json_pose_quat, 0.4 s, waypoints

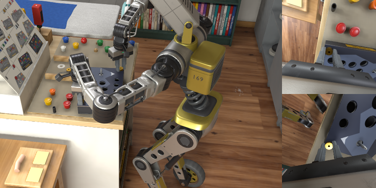R 336 45 940, 0 0 -100, 48 88 0, 23. L 366 338 941, 0 0 -100, 40 -91 0, 23. Base. Camera -426 1359 2071, 34 -68 -65, -88 -47 4
{"right": {"position": [0.336, 0.045, 0.940], "rotation": [0.000, 0.246, 0.969, 0.000], "gripper": 0.023}, "left": {"position": [0.366, 0.338, 0.941], "rotation": [0.002, 0.978, 0.206, -0.001], "gripper": 0.023}, "base": [0.000, 0.000, 0.000]}

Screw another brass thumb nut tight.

{"right": {"rotation": [0.000, 0.648, 0.762, 0.001], "gripper": 0.020}, "left": {"rotation": [-0.001, 0.969, -0.246, 0.002], "gripper": 0.020}}
